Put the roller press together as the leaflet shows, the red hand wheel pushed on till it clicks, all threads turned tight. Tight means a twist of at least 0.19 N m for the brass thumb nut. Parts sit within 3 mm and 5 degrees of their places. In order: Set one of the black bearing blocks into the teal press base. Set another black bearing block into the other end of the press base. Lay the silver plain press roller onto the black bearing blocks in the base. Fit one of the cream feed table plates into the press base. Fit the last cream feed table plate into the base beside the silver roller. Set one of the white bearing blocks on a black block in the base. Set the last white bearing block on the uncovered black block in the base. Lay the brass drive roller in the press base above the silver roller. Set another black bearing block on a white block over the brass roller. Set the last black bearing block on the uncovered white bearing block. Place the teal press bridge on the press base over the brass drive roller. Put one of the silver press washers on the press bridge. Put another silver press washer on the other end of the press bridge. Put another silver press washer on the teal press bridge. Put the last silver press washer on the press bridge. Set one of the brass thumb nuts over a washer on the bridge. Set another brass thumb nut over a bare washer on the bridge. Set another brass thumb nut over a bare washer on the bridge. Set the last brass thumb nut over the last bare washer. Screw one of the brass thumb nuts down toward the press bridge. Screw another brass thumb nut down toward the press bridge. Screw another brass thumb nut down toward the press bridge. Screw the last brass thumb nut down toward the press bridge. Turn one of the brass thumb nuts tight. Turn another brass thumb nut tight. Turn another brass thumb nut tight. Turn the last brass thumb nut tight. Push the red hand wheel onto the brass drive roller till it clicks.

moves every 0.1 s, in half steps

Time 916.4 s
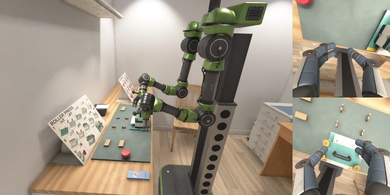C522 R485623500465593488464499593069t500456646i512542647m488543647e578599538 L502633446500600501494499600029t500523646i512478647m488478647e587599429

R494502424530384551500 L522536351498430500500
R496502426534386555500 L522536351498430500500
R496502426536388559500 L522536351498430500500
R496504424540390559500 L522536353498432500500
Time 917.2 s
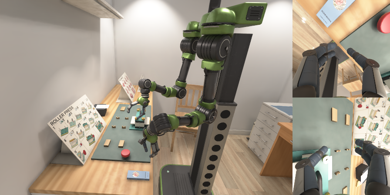C522 R481625474442574465425435485070t500456646i512543647m488543647e572598532 L508644402500600501430499572029t500523646i512478647m488478647e592598437

R492520420567396540500
R492520422571396532500 L504502490498494500500
R492524422575396524500 L502500498
R492524424577394518500
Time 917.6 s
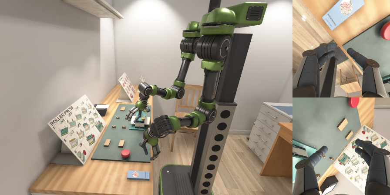C522 R479629462450578463462442428070t500456646i512543647m488543647e566596524 L508645400500600500427500569029t500523646i512478647m488478647e591598437

R492524424574394514500
R490524424572392510500
R490524424568390508500
R490524424564386506500
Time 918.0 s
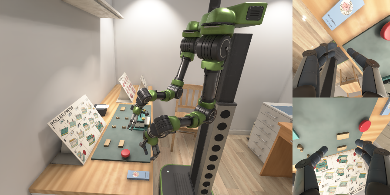C522 R477633451464588469509471405070t500456646i512543647m488543647e559591512 L508645400500600500427500569029t500523646i512478647m488478647e592598437

R492524426560384502500
R490524426556382500500
R490522428552382498500
R492520438542396497500
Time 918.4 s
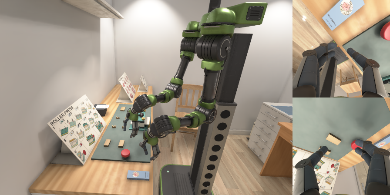C522 R476637438482597482571501430070t500456646i512543647m488543647e554586502 L508645400500600500427500569029t500523646i512478647m488478647e592598437

R493516450532412495500
R495514458524428495500
R495512462520434493500 L502498502
R497512462516436494500
